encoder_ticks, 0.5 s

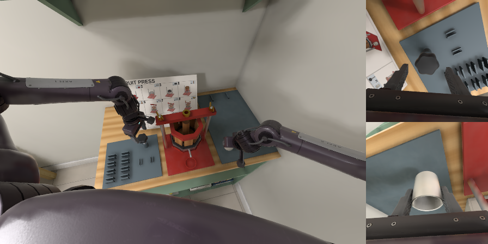R joints 66 50 -95 108 -49 -38 124, 487 -162 93, 42 6 -91, -16 99 0, 53. L joints 99 59 -123 108 -64 -3 41, 425 291 136, 0 0 -100, -99 11 0, 72. Torso joints 829. Base. Head 11 54. Camera 127 14 729, 57 11 -82, 19 -98 0
2795,2619,962,3274,1493,1611,3460,53,3173,2719,650,3278,1314,2011,2512,72,829,0,0,2048,2176,2667

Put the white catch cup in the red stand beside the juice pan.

2747,2476,925,3365,1428,1459,3575,43,3172,2718,650,3277,1316,2010,2511,72,829,0,0,2048,2176,2667
